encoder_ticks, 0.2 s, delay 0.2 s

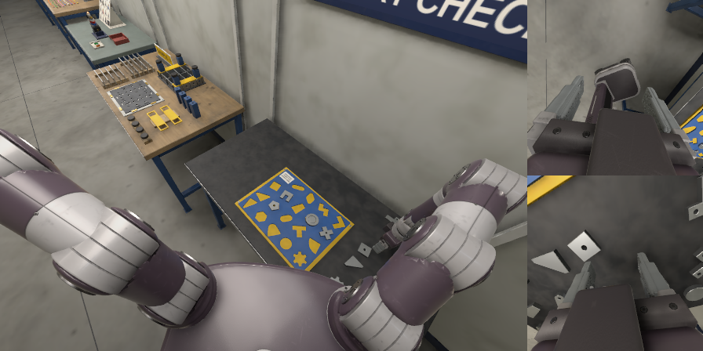R joints 40 53 17 101 4 9 -79, 343 -421 61, 1 1 -100, 57 -82 0, 68. L joints 68 16 29 118 0 16 -11, 168 460 195, 0 0 -100, 84 -54 0, 94. Torso joints 857. Base. Camera 15 10 874, 59 8 -80, 13 -99 0
2502,2651,2243,3192,2096,2154,1153,68,2825,2235,2378,3394,2045,2233,1924,94,857,0,0,2048

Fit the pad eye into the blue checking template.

2673,2742,2186,3035,2046,2276,927,68,2825,2235,2378,3394,2042,2232,1927,94,857,0,0,2048
